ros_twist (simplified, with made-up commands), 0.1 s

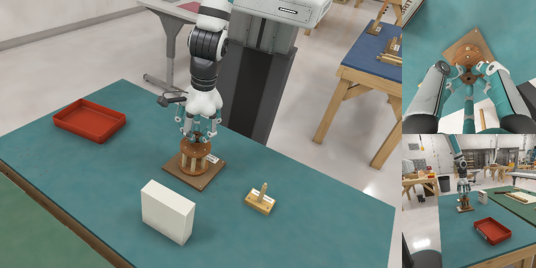R 518 58 133, 0 -1 -100, -100 5 0, 26, tips 0 -22 146, 20 -8 146, 12 16 145, -12 17 145, -19 -6 145. Camera 1054 316 617, -70 -32 -63, -49 87 10

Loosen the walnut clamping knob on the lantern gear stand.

twist: {linear: {x: 0.000, y: -0.001, z: 0.000}, angular: {x: 0.00, y: 0.00, z: 0.00}}
gripper: {position: 0.026}
thumb: {thumb_x: 0.000, thumb_y: 0.000, thumb_z: 0.000}
index: {index_x: 0.000, index_y: 0.000, index_z: 0.000}
middle: {middle_x: 0.000, middle_y: 0.000, middle_z: 0.000}
ring: {ring_x: 0.000, ring_y: 0.000, ring_z: 0.000}
little: {little_x: 0.000, little_y: 0.000, little_z: 0.000}
